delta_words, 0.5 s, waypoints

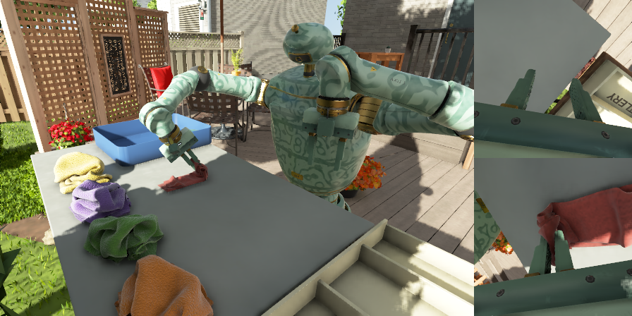R -135 380 836, 48 84 26, -74 55 -39, 7. L 208 260 591, 0 100 0, 86 0 -51, 50. Base. Camera 1232, 0 39 92, 100 -1 0

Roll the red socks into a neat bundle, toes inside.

R left 6 down 16 near 5 tipaway 2 ccw 3 tipright 4 close 3 L tipaway 0 B500500500
